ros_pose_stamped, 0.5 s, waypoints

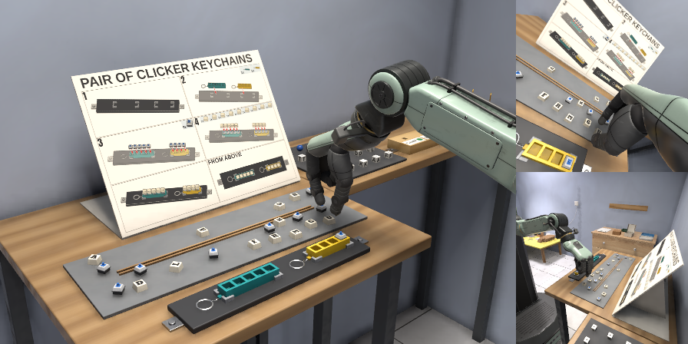R 568 77 62, 3 -1 -100, 100 2 3, 10, tips 20 35 149, 21 77 151, 8 52 90, -14 48 79. Base. Camera -148 647 486, 80 -47 -38, -51 -86 0
pose: {position: {x: 0.5684, y: 0.0770, z: 0.0618}, orientation: {x: 0.701, y: 0.713, z: 0.005, w: 0.015}}
gripper: {position: 0.0103}
thumb: {thumb_x: 0.0197, thumb_y: 0.0350, thumb_z: 0.1488}
index: {index_x: 0.0206, index_y: 0.0765, index_z: 0.1506}
middle: {middle_x: 0.0082, middle_y: 0.0522, middle_z: 0.0897}
ring: {ring_x: -0.0135, ring_y: 0.0485, ring_z: 0.0794}
base: {forward: 0.0000, left: 0.0000, turn_left: 0.000}

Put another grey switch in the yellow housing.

pose: {position: {x: 0.6859, y: 0.0236, z: 0.0527}, orientation: {x: 0.728, y: 0.685, z: -0.001, w: 0.000}}
gripper: {position: 0.0093}
thumb: {thumb_x: 0.0193, thumb_y: 0.0352, thumb_z: 0.1488}
index: {index_x: 0.0205, index_y: 0.0771, index_z: 0.1500}
middle: {middle_x: 0.0082, middle_y: 0.0523, middle_z: 0.0899}
ring: {ring_x: -0.0135, ring_y: 0.0485, ring_z: 0.0795}
